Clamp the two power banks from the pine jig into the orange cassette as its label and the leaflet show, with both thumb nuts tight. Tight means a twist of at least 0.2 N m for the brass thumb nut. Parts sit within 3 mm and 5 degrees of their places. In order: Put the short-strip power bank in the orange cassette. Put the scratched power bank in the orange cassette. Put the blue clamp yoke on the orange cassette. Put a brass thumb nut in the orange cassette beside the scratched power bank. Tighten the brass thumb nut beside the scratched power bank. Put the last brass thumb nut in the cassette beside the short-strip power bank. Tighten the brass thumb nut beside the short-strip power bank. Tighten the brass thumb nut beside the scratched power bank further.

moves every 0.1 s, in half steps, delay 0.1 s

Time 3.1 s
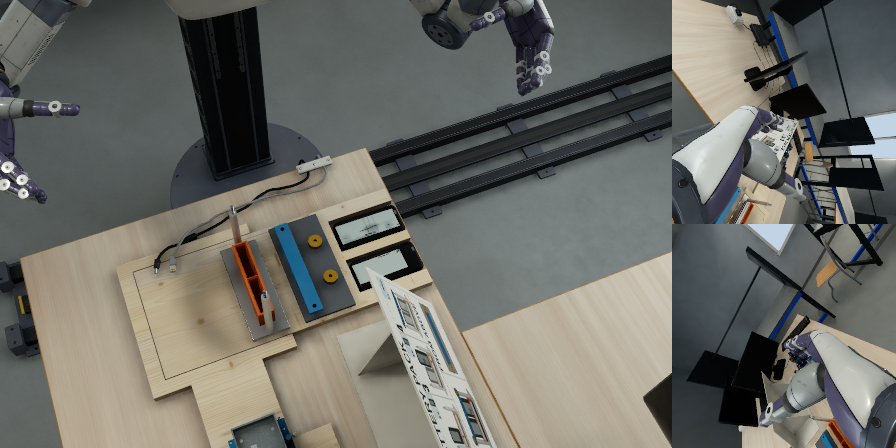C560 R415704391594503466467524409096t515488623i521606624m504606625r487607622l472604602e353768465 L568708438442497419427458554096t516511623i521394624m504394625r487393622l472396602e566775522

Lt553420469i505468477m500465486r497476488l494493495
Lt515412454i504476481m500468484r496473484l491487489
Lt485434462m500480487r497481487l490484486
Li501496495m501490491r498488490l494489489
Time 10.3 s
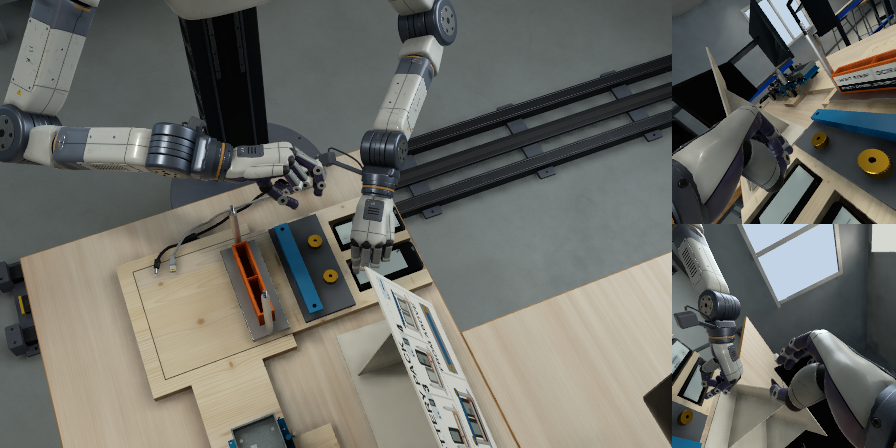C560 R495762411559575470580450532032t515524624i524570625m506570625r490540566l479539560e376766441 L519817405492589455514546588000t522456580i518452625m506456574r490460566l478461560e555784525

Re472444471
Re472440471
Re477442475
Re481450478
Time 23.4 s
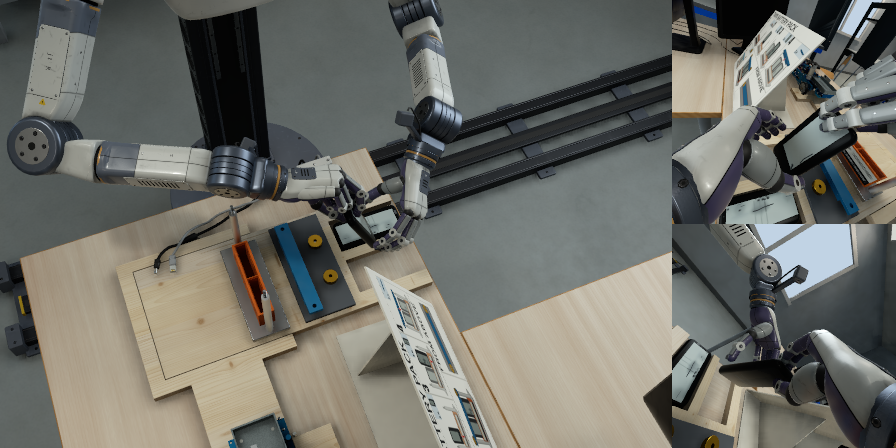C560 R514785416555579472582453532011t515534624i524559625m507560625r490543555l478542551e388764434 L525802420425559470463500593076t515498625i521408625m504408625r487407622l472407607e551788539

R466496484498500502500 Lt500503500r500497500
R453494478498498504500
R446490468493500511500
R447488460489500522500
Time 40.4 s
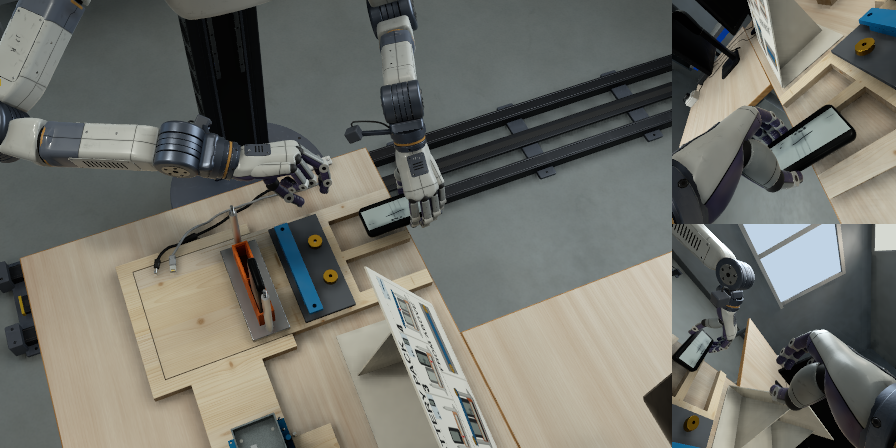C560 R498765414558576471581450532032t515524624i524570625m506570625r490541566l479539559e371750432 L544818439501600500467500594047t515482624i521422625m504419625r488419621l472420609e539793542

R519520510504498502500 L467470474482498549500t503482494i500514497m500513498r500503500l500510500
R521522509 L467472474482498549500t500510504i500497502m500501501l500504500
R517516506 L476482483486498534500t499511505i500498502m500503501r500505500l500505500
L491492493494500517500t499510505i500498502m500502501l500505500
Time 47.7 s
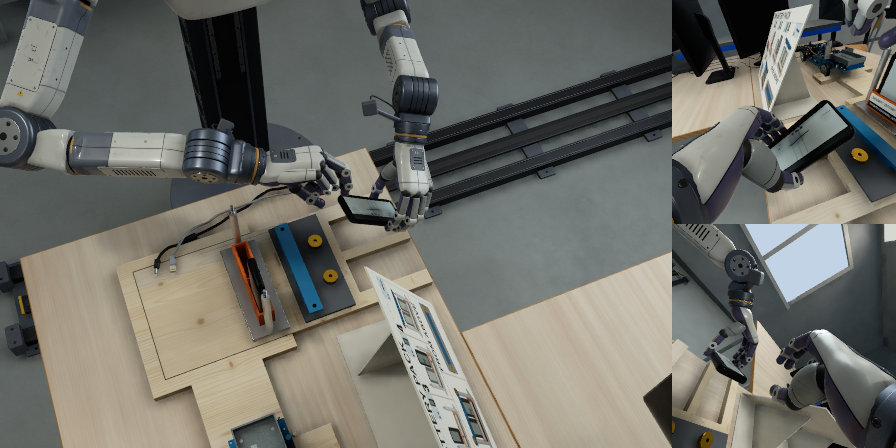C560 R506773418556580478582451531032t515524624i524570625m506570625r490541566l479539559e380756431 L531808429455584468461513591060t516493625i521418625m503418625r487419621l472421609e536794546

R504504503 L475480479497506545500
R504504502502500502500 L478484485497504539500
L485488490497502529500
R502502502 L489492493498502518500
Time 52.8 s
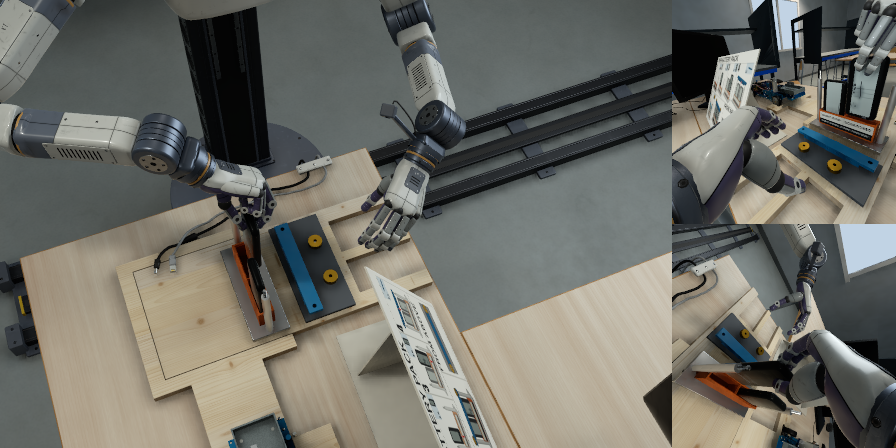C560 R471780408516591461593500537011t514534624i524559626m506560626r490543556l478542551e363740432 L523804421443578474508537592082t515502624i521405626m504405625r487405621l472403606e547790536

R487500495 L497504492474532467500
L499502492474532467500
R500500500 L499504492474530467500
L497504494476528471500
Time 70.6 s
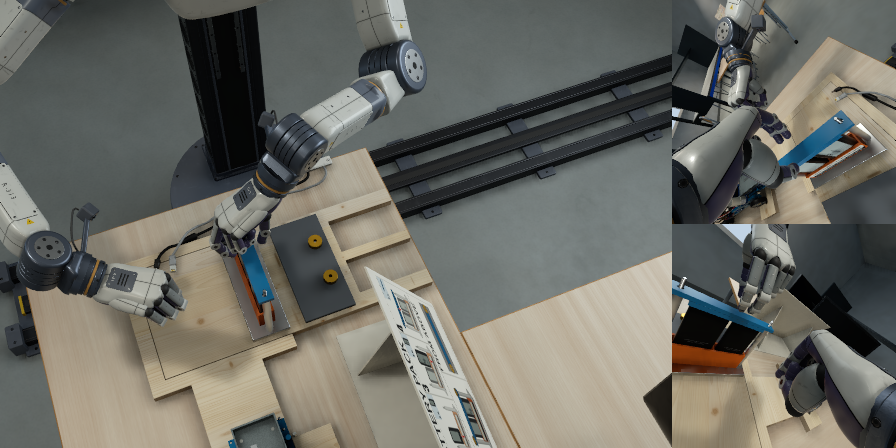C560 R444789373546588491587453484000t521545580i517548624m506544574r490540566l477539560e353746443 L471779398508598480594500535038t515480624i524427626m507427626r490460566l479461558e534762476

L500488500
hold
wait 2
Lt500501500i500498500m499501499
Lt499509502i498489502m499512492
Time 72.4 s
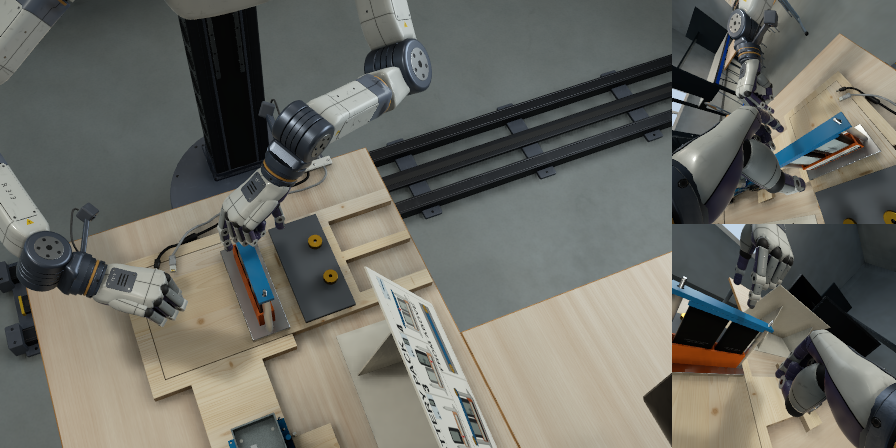C560 R444789373547588491587453484000t521545580i517548624m506544574r490540566l477539560e353746443 L475778401508598483587501549050t515498625i515410625m506456574r490460566l478461559e537764478

L553508538507452507500t500489500i500512500e553516542
L551516538507452509500t500489500i500505500e546520545
L551530538507454509500t500492500i500505500
L547550537507456507500t500499500i500504500
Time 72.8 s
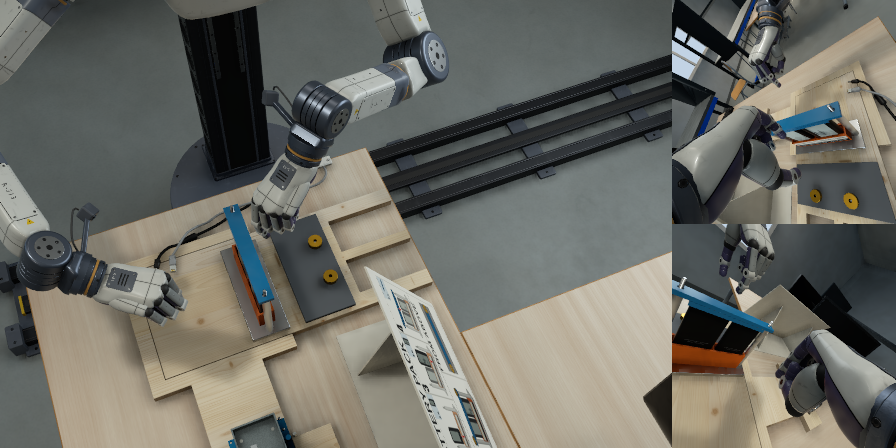C560 R444789373547588491587453484000t521545580i517548624m506544574r490540566l477539560e353746443 L486780409506599490567503574031t515485625i515422625m506456574r490460566l478461559e546768486

L543572535507458507500t500495499i500511499m500500498r500500498l501500499
L534590532507462507500t500498500i500503500m501500500r500500499l501500500
L532596528507466505500t501490499i501508499m500500499r500500498l500500499
L527596527504470503500t500501500i500495500m500500501r500500501l500500501
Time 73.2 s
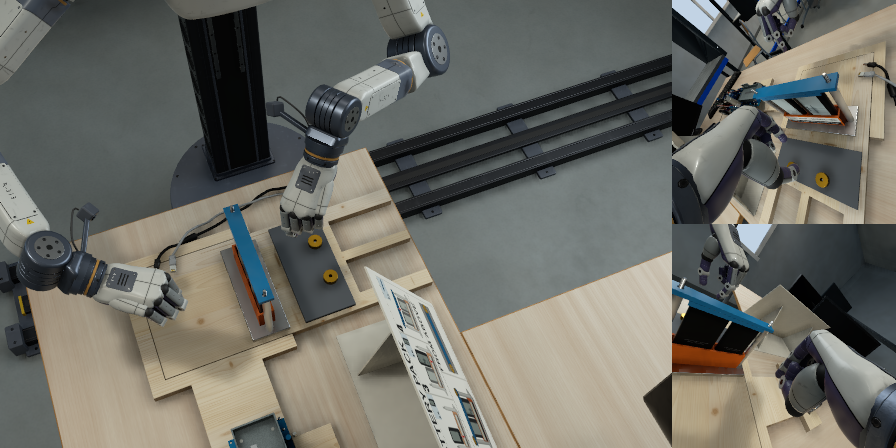C560 R444789373547588491587453484000t521545580i517548624m506544574r490540566l477539560e353746443 L494795416503600496543502590023t515481624i515429625m506457573r490460565l479461559e548777499

L527592527504472503500t500502500m500500501
L521578524504476503500
L516560516502482504500
L509536509500488502500
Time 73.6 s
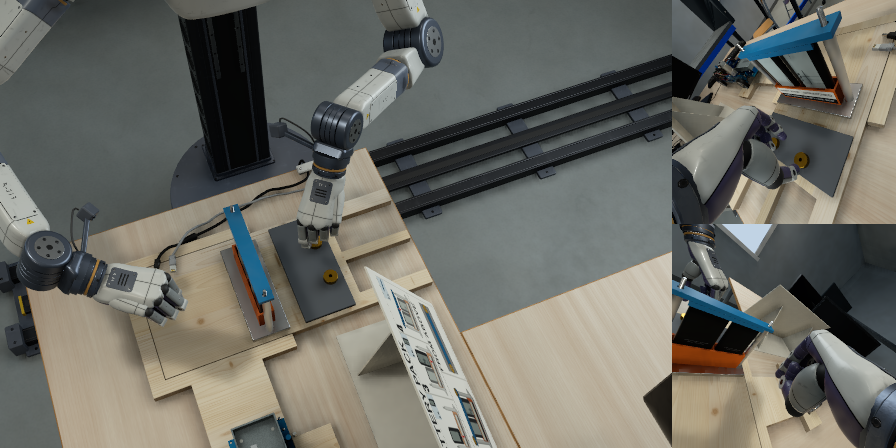C560 R444789373546588491587453484000t521545580i517548624m506544574r490540566l477539560e353746443 L499812421500600500526500597026t515481624i515425625m506457574r490460566l479461559e547784512

L504516503
hold
hold
L500502500
L500514500
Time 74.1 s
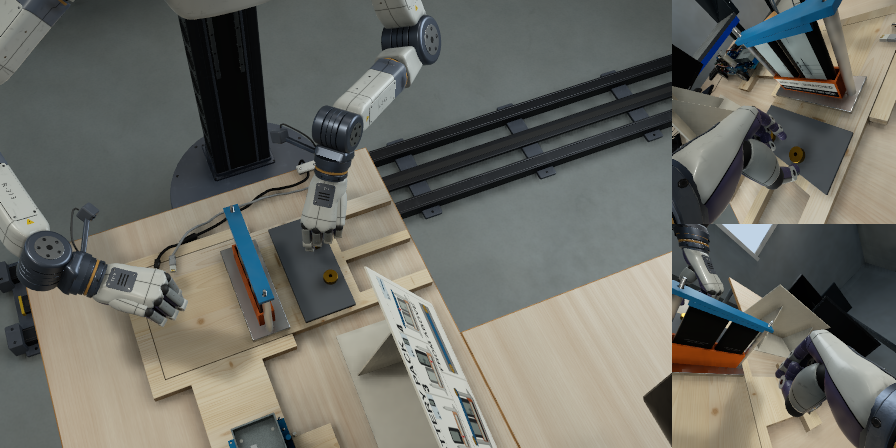C560 R444789373546588491587453484000t521545580i517548624m506544574r490540566l477539560e353746443 L499815422500600500522500597026t515481624i515424625m506457574r490460566l479461559e547786515

L500528500502502500500t500494500i500504500
L500536500
L500534500
L500522502t500496500i500504500
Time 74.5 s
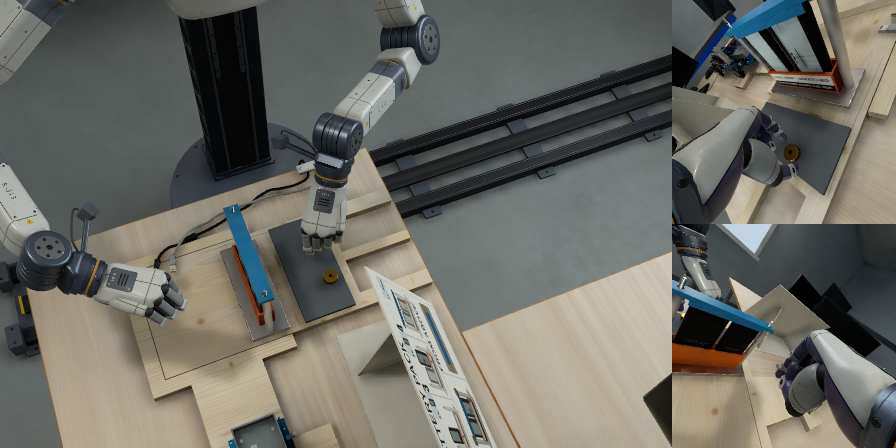C560 R444789373546588491587453484000t521545580i517548624m506544574r490540566l477539560e353746443 L500821422500600501523499597019t515476624i516428625m506457574r490460566l479461559e546786516

Lt500496500
L500502500i500504500
Lt500496500i500504500
Lt500496500
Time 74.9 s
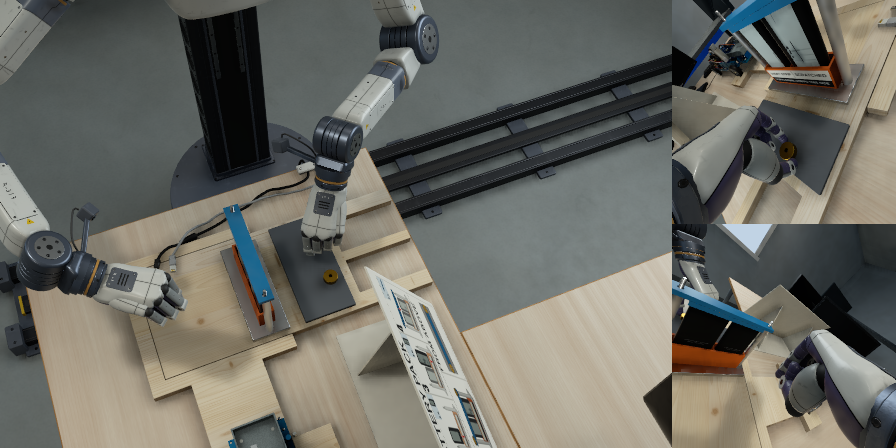C560 R444789373546588491587453484000t521545580i517548624m506544574r490540566l477539560e353746443 L499823422500600500523500597014t515473624i516432625m506457574r490460566l479461559e546787517

Lt500501500i500504500
Lt500496499i500503499
Lt501489497i501510497m500500498r500500498l500500498
Lt501480494i502516495m500500497r500500497
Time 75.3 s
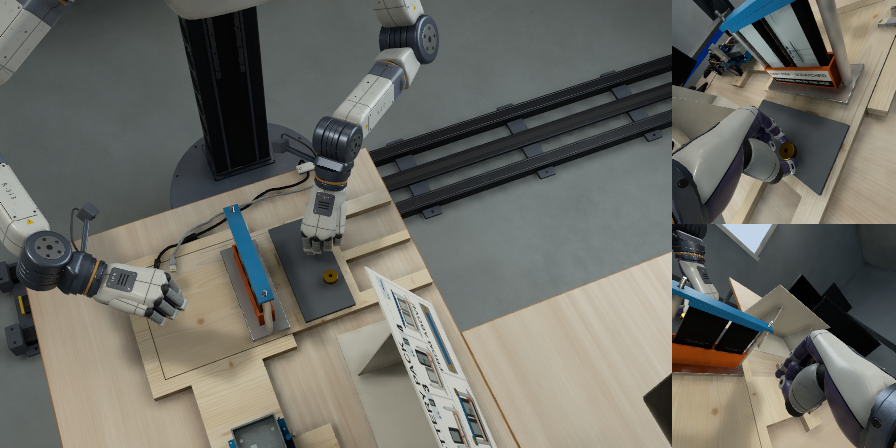C560 R444789373546588491587453484000t521545580i517548624m506544574r490540566l477539560e353746443 L499823422500600500523500597012t515472624i516434625m506457574r490460566l479461559e546787517

Lt501480494i502517495m500500497l501500497
Li502518494m500500497r500500497
Li503518494m500500497r500500497l501499498
Lm500500497l500500498
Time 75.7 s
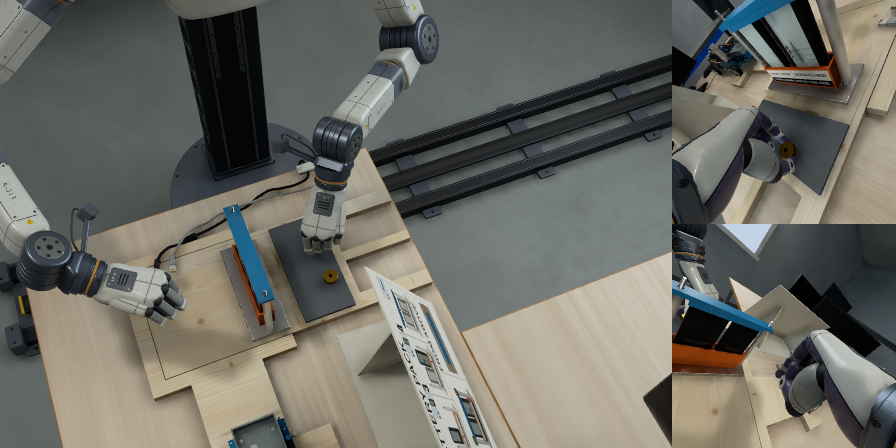C560 R444789373546588491587453484000t521545580i517548624m506544574r490540566l477539560e353746443 L499823422500600500523500597010t515470624i515434625m507456570r490460562l479461556e546787517

R502504504500498500500 L500492500m500500497r500500497l500500498
R505510509500496498500 L500478500
R512522517502494496500 L500462500m500500497r500499497l500499498
R517532522501490492500 L498454498
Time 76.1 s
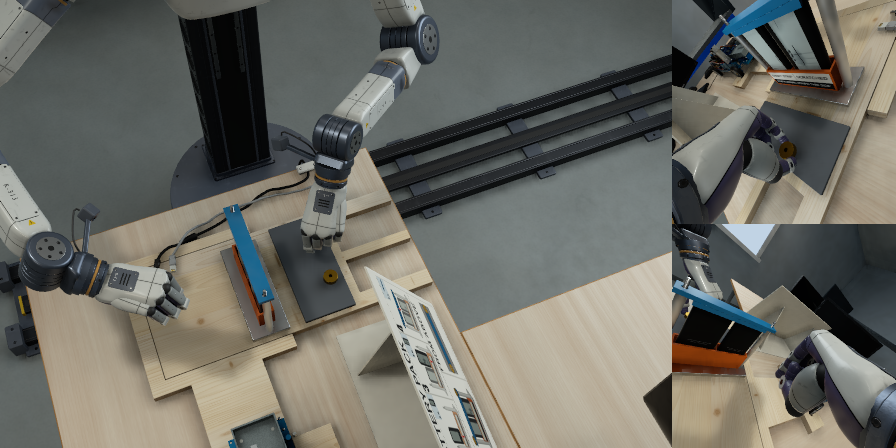C560 R445790374547588492587452486000t521545580i517548624m506544574r490540566l477539560e354747443 L499820422500600500523500597010t515470624i516434625m507456567r490460559l479460554e546786516

R521540528501486490500 L492444499m500500497r500499498l500499498
R524548533499484488500 L486426498
R527554539499484488500 L480408498
R527556541499484488500 L477400497t502481494m500499499r499499499l500499499
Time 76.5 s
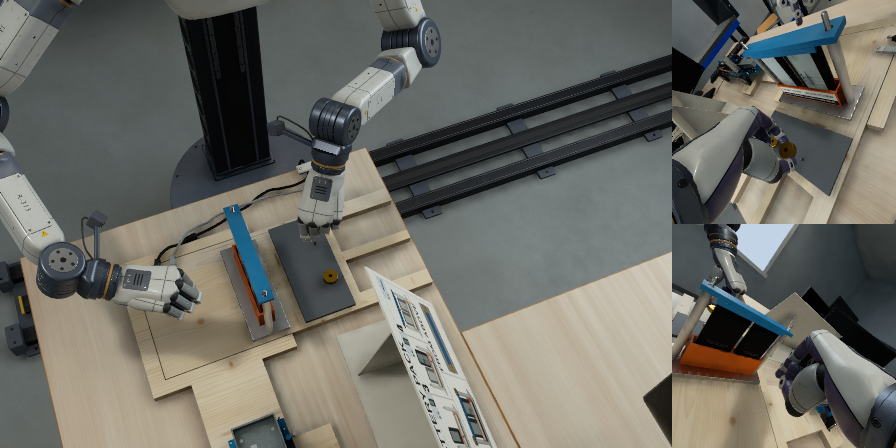C560 R450799380554584497584446494000t521545580i517548624m506544574r490540566l477539560e357753444 L498807422500600500523500597010t515470624i516434625m507456564r490459557l478459552e546785512

R529554541501482488500 L475396497
R529556541501482488500 L475396497e492470436
R527552537501484488500 L465402496r500498499e507452427
R524544531499488490500 L447412492e516432415
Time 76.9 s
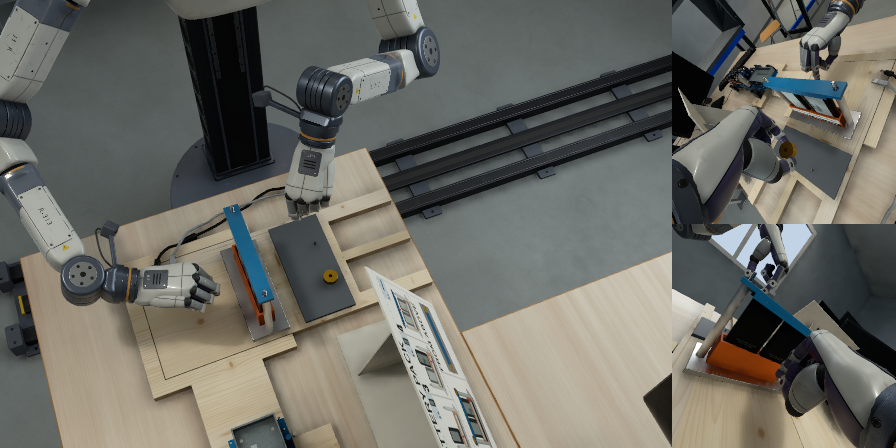C560 R456810389561579503579439504000t521545580i517548624m506544574r490540566l477539560e363762446 L493787421500600500523500597010t515470624i516434625m507455563r490458556l478458551e545781502

R521536524499490494500 L426434491e509424412
R518532516 L408462489e492432418
R515526510500496498500 L400488490e462458436
R517524508 L400500490500500500500e440482453
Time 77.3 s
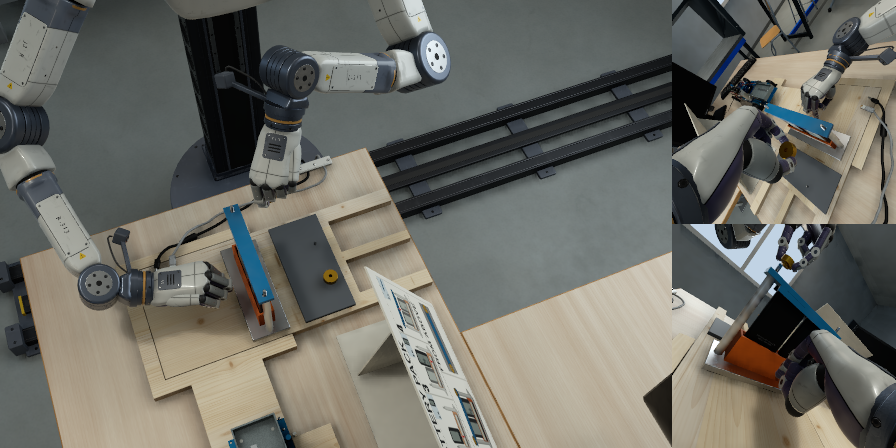C560 R461817394564577507576436509000t521545580i517548624m506544574r490540566l477539560e370768447 L475775419500600500523500597010t515470624i516434625m507455563r490457556l478458551e543765482

R517524508 L420510492e442498473
R515522508 L451520494e465506490
R511516505 L480522498
L494514501
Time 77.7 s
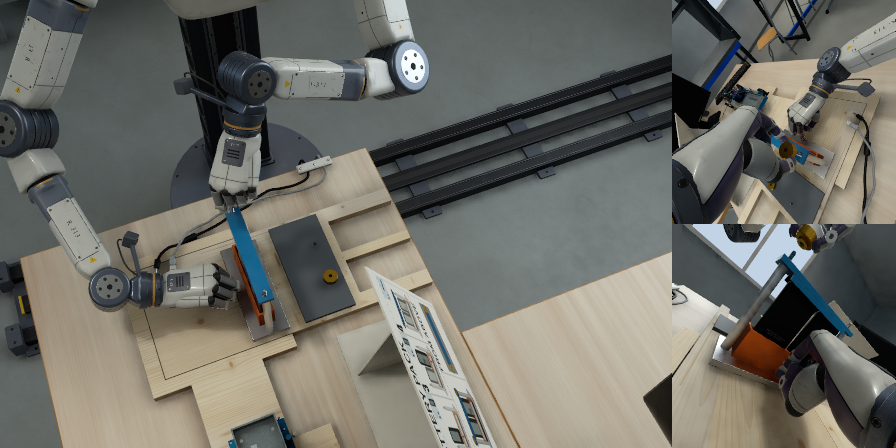C560 R463821395564576507576435509000t521545580i517548624m506544574r490540566l477539560e372770447 L464778418501600500523499597010t515470624i516434625m507455563r490457556l478458551e535765478

R504502502 L500504500
hold
hold
hold
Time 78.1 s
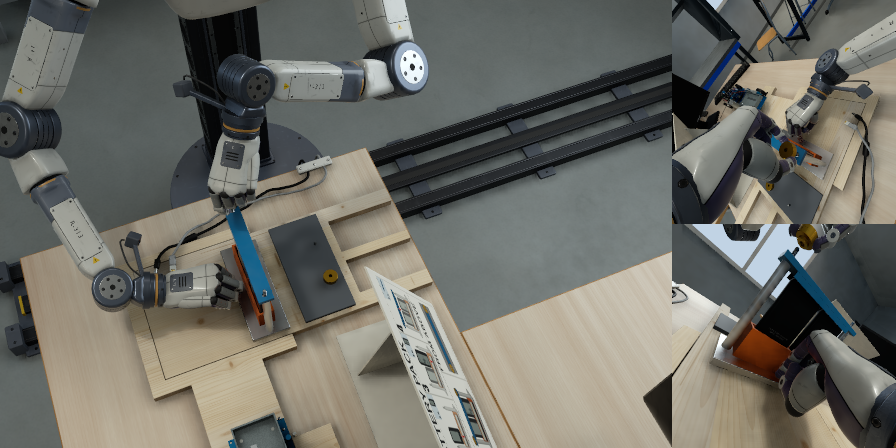C560 R464822395564576507576435509000t521545580i517548624m506544574r490540566l477539560e373771448 L463779418500600500523500597010t515470624i516434625m507455563r490457556l478458551e535766479

R500506500
R500512500
R500514500 Lt503481494
R498514500i499503501
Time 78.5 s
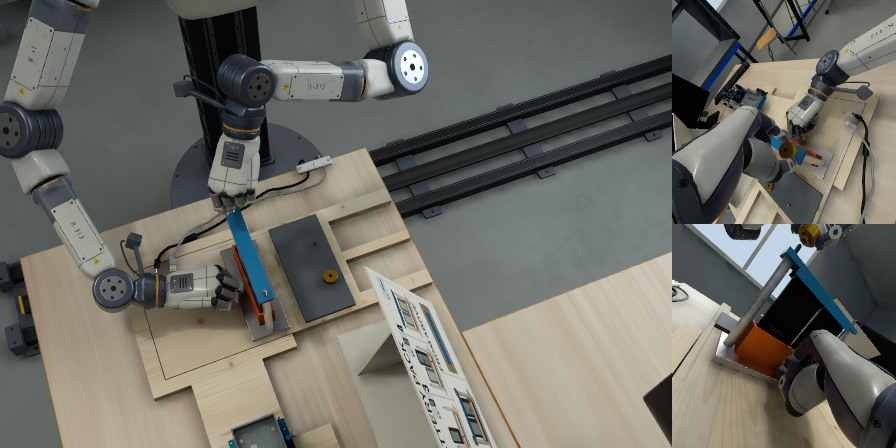C560 R464823395564576507576435509000t521545580i517548624m506544574r490540566l477539560e374771448 L463779418500600500523500597010t515470624i516434625m507455563r490457556l478458551e535766479

R498516500
R500518500i500502501
R502518500i500501501
R504518500
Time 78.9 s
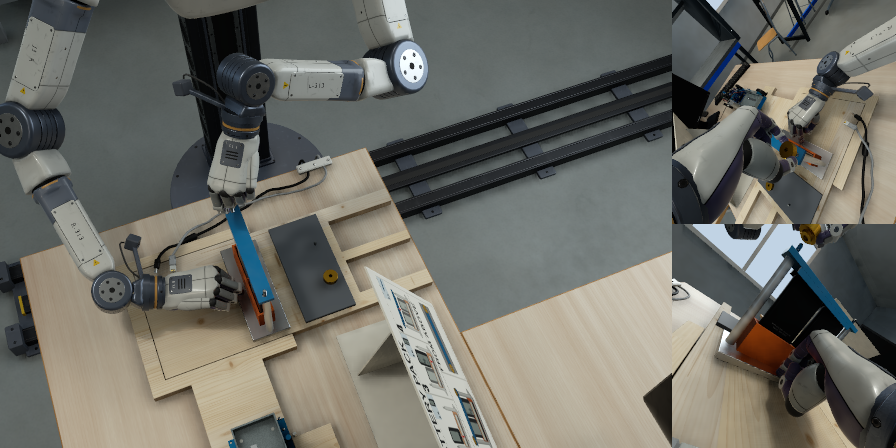C560 R463824395565576507575435509000t521545580i517552626m506544574r490540566l477539560e375771448 L463779418500600500523500597010t516470624i516434625m507455563r490457556l478458551e535766479

Ri501495499
Ri501493498
hold
Ri501493498
Ri501493497
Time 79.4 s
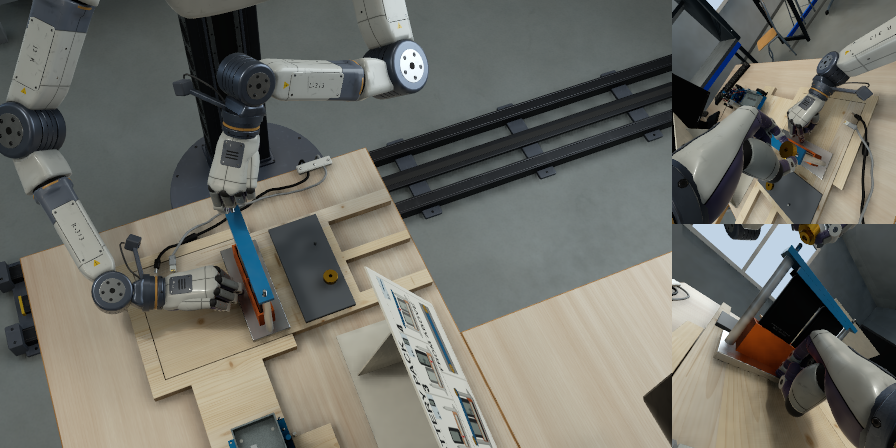C560 R464824395565576507575434509000t521545580i517550625m506544574r490540566l477539560e375771447 L463779419500600500523500597010t516470624i516434625m507455563r490457556l478458551e535766479

R502522500i501493497 L502502496
L503504496
Ri501492497 L504508498
Ri501491497 L503510496
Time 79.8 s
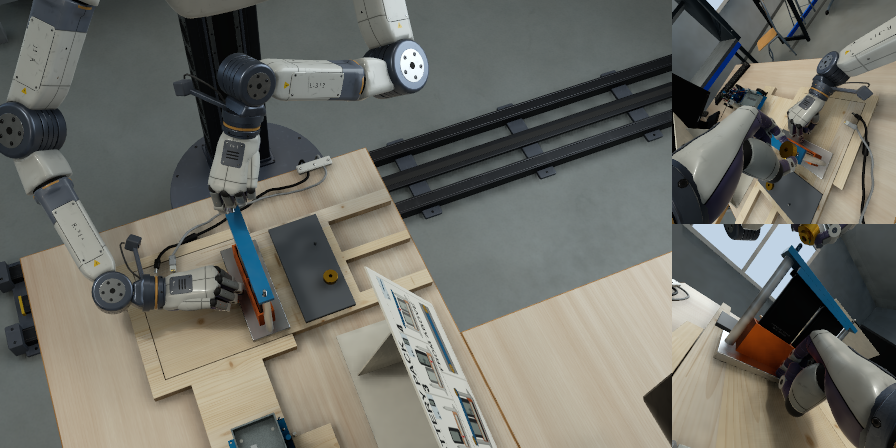C560 R464824395565575507575434509000t521545580i517551625m506544574r490540566l477539560e375772447 L463779419500600500523500597010t516470624i516434625m507455563r490457556l478458551e535766479

L502512496
Ri501491497 L502514496
L502514496
Ri502490496 L502512496
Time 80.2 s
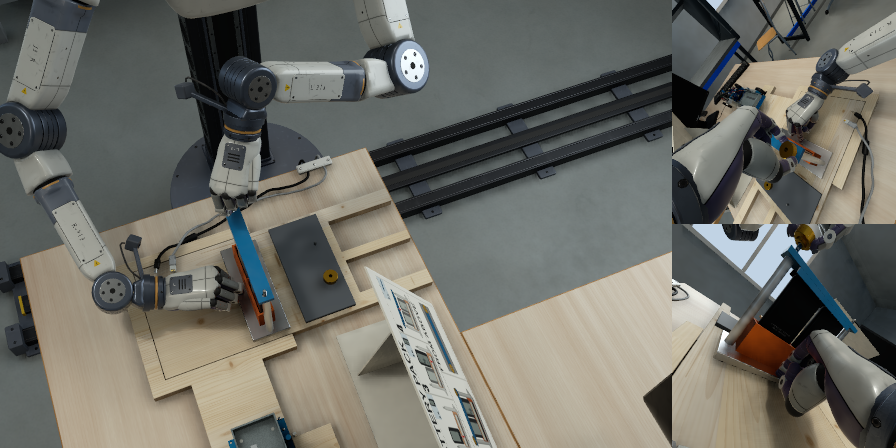C560 R464824395565575507575434509000t521545580i517550625m506544574r490540566l477539560e375772447 L464781419500600500523500597010t516470624i516434625m507455563r490457556l478458551e536767480

L502514496
L500514496
L500512496
Ri501490496
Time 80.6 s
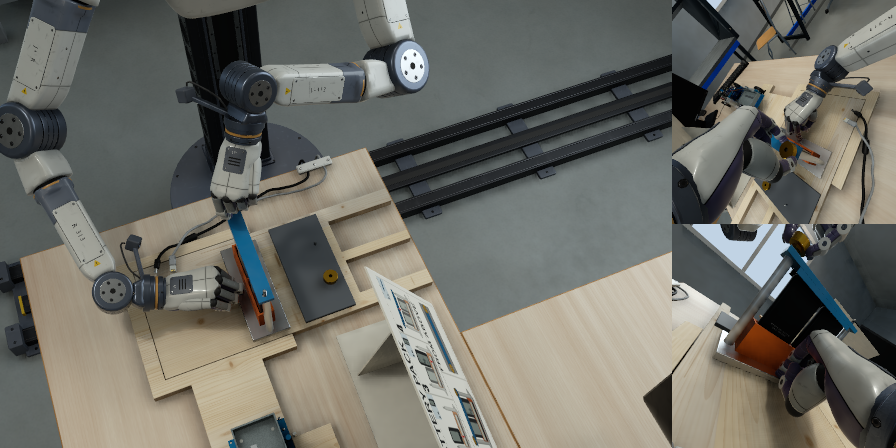C560 R464824395565575507575434509000t521545580i517550625m506544574r490540566l477539560e375772447 L464784418500600500523500597010t516470624i516434625m507455563r490457556l478458551e536768481

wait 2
Ri502490496 Lt501484495i502516495m500500501
Ri502489496 Lt500498499i500501499m500500502r500501501l500500501
Lt500505500i500495500m500500503r500501502l500501502
Lr500501503
Ri502490495 L502502496t501503500i499497500m500500502l501501502
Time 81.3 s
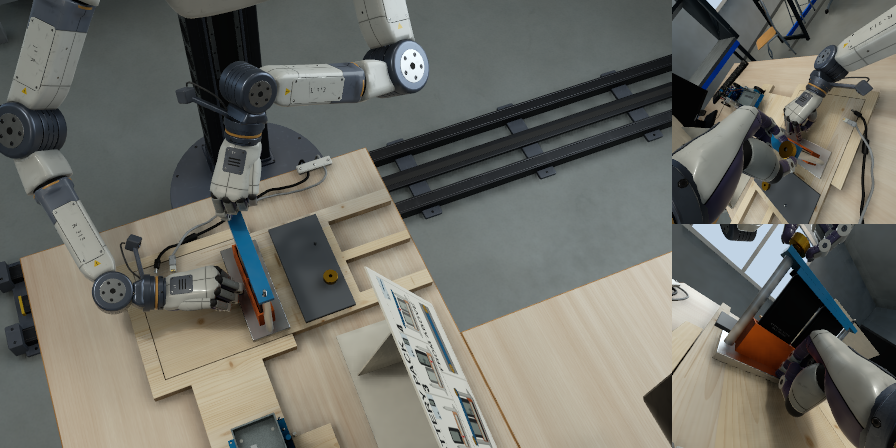C560 R464824395565575507575434509000t521545580i517549625m506544574r490540566l477539560e375772447 L464784419500600500523500597012t516471624i515432625m507455565r490457557l478458552e536768481

Ri502490495 Lt502501500m500500502r500500502l501500502
Li499500500
Ri501488495 Lt501496500i500504500m500500502r500500501
Lt500488498i501513498r500500501l500500501
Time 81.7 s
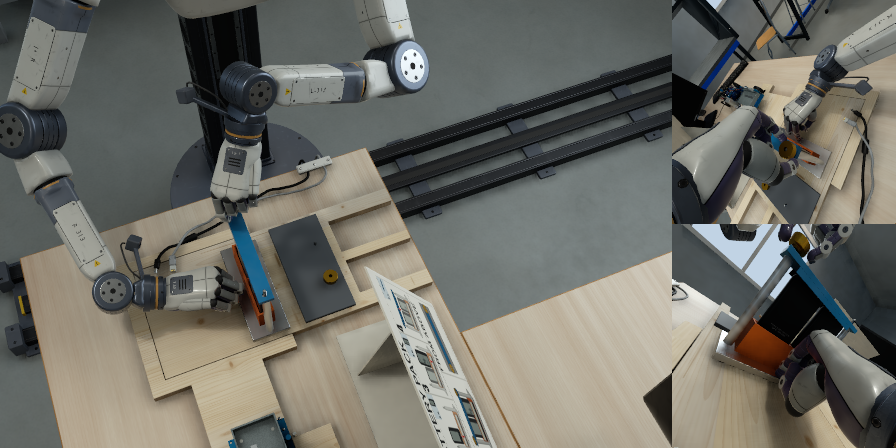C560 R464824395565575507575434509000t521544580i518550625m506544574r490540566l477539560e375772447 L464784419500600500523500597017t518474624i515429625m507456567r490458560l478459554e536768481

Ri502487495 Lt500481495i503520495
Ri503485494 Lt496481494i503521494r500500501
Ri503484493 Li504520494m500500501
Ri503485493 Lt497481494i504520494
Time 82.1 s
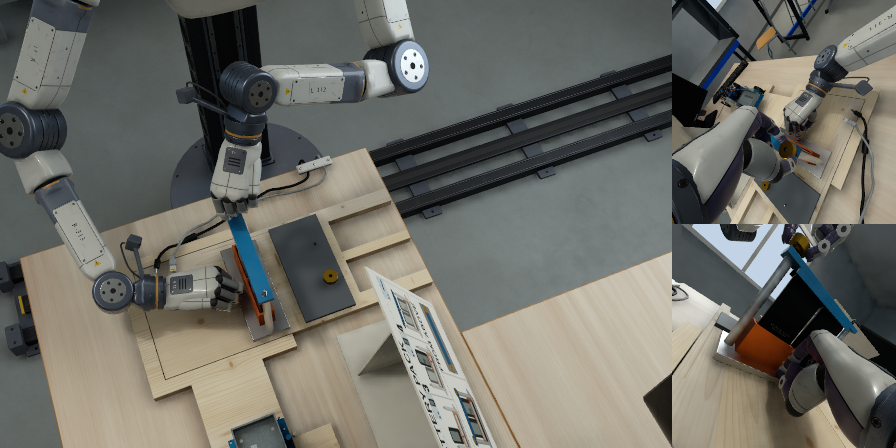C560 R464824395566575507575434509000t521544580i517549625m506544574r490540566l477539560e375772447 L464784418500600500523500597010t517469624i515434625m507456568r490458561l478459555e536768481

Ri503486494 Lt498480494i505520493
Ri503486494 Lt498479494l501500501
Ri503487494 Lt499478494i503521493
Lt500477494i501521493
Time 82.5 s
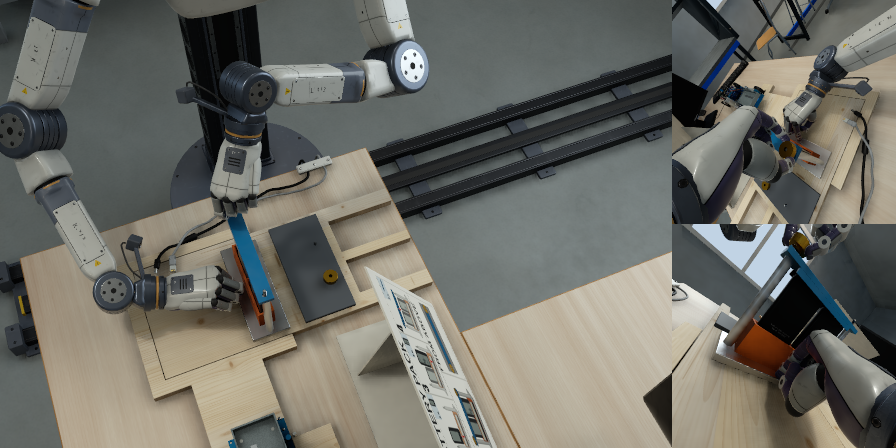C560 R464823395565575507575434509000t521544580i517548624m506544574r490540566l477539560e375772447 L464784419500600500523500597009t512469624i520434625m507456569r490458561l478459555e536768481

Lt502477495i500522493
Lt504477495
Ri503487494 Lt497497500i504504500
Lt496500500i504501500
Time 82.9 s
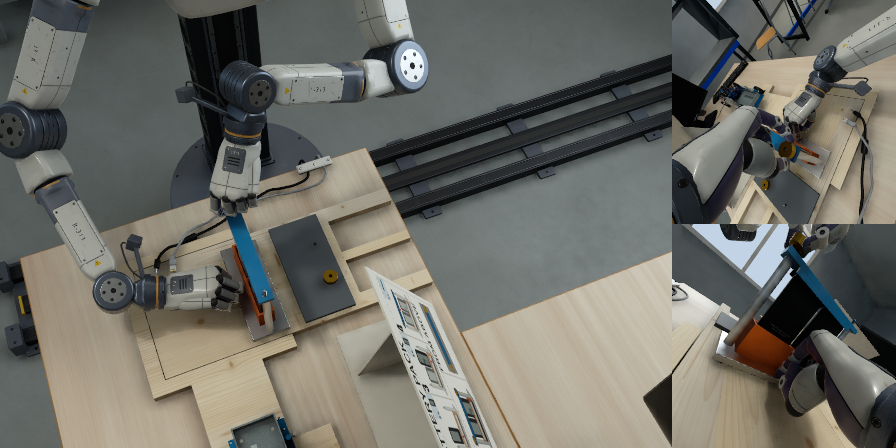C560 R464823395565575507575434509000t521544580i517548624m506544574r490540566l477539560e375772447 L463784419500600500523500597003t504465624i527438625m507456569r490458561l479459556e536768481

Ri502488494 Lt496501500i505499500
Ri502488495 Lt498502500i501497500m500500501r500500501
Ri502489495 Lt504506500i495494500
Lt512508500i488492500
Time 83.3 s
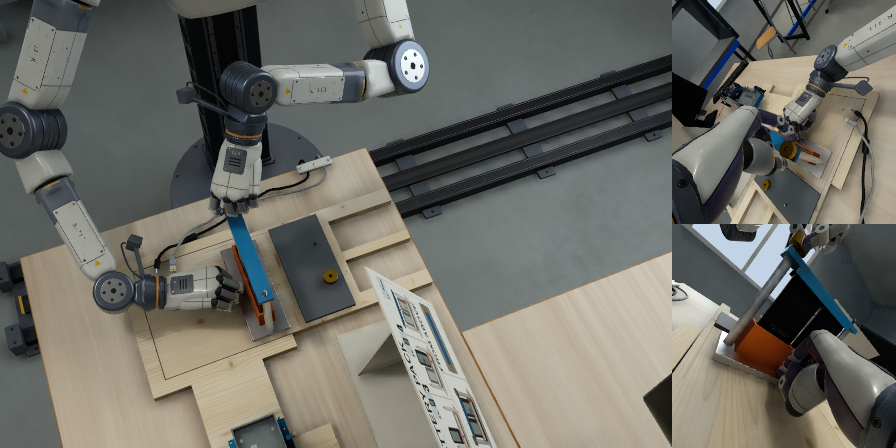C560 R464823395566575507575434509000t521544580i517548624m506544574r490540566l477539560e375772447 L464784418500600500523500597005t500466624i532437625m507456569r490458561l479459556e536768481

Ri502488495 Lt516507500i485494500
Ri502489495 Lt513502499i488499499
Lt507493498i495508498
Ri502488495 Lt502483496i500517496
